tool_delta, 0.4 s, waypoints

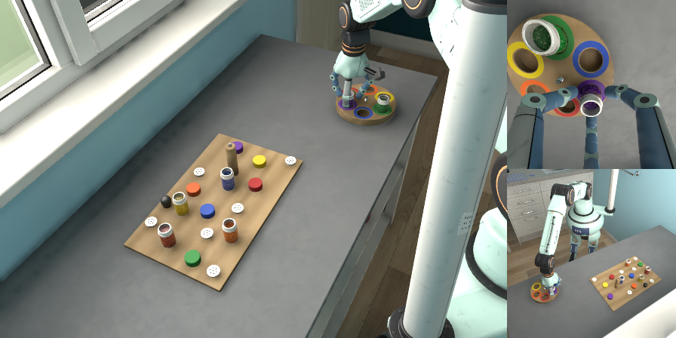R 219 798 1034, 0 100 2, -98 1 -21, 45, tips 0 -31 146, 26 15 146, -27 15 147. Base. Camera 854, -5 72 69, 100 6 0

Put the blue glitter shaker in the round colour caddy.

R512524458500500501501t500500500i500500500m499500500 B500500500
